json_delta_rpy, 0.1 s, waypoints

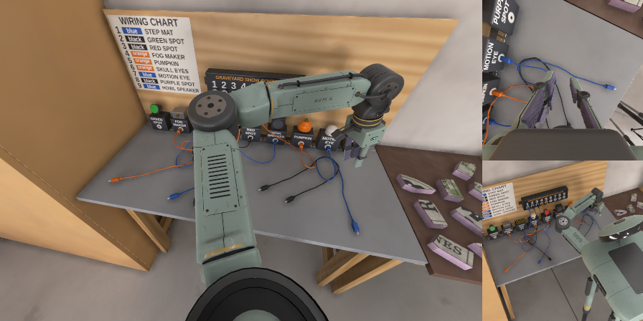R 711 -254 140, 9 -22 -97, -92 -38 0, 26. Base. Head 11 46. Camera 235 16 552, 69 13 -71, 19 -98 0

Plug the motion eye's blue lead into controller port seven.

{"arm": {"position": {"x": -19.2, "y": -3.8, "z": 3.5}, "rotation": {"roll": -0.6, "pitch": 0.4, "yaw": -12.1}}, "base": {"forward": -0.4, "left": 0.8, "turn_left": 0.0}, "head": {"pan": -0.6, "tilt": 0.3}}
